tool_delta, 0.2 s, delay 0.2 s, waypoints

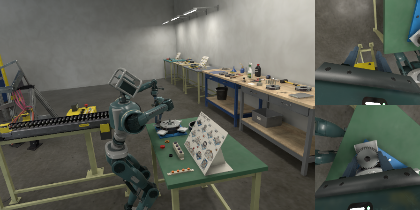R -50 732 1888, -11 99 7, 56 1 83, 56. L -65 619 2156, 0 100 0, -19 0 -98, 50. Base. Camera 819, -2 29 96, 100 8 0

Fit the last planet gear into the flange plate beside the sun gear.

R499501503499500500490 L500501500501500501500 B500500500
